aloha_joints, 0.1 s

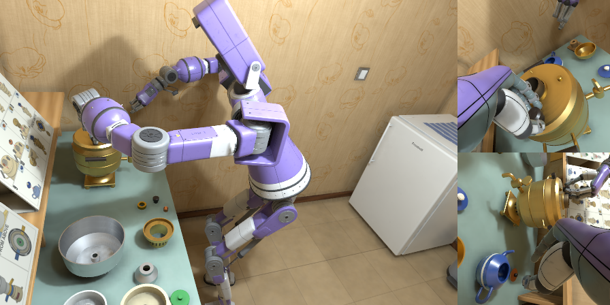R joints 66 85 -51 117 87 -30 -62, 511 -309 202, 63 -17 -76, 26 97 -1, 14, tips 15 26 124, 15 67 125, 6 44 75, -10 41 66. L joints 116 29 -87 78 103 -58 -25, 588 20 245, 0 0 -100, -35 94 0, 17, tips 16 -30 124, 24 -62 125, 5 -62 125, -10 -43 55. Torso joints 420. Base. Camera 267 1000 909, -14 -82 -56, -99 6 16
[2.026, 0.509, -1.525, 1.358, 1.804, -1.012, -0.429, 0.17, 0.016, -0.030, 0.124, 0.024, -0.062, 0.125, 0.005, -0.062, 0.125, -0.010, -0.043, 0.055, 1.156, 1.478, -0.884, 2.034, 1.512, -0.518, -1.079, 0.15, 0.015, 0.026, 0.124, 0.015, 0.067, 0.125, 0.006, 0.044, 0.075, -0.010, 0.041, 0.066, 0.420, 0.000, 0.000, 0.000]

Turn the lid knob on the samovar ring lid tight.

[2.025, 0.510, -1.522, 1.357, 1.807, -1.012, -0.429, 0.14, 0.016, -0.029, 0.124, 0.024, -0.063, 0.125, 0.005, -0.063, 0.125, -0.010, -0.042, 0.056, 1.156, 1.478, -0.883, 2.034, 1.511, -0.518, -1.079, 0.15, 0.015, 0.026, 0.124, 0.015, 0.068, 0.125, 0.006, 0.044, 0.074, -0.010, 0.041, 0.066, 0.420, 0.000, 0.000, 0.000]
